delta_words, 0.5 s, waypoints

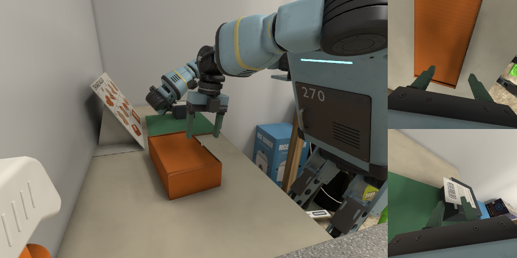R -121 288 1044, 21 37 90, 63 -76 17, 40. L 25 238 549, -13 99 -6, 91 15 38, 80. Base. Camera 377, 0 38 93, 100 1 0

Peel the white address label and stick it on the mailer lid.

R left 7 up 1 away 33 tipaway 0 L right 0 B500500500
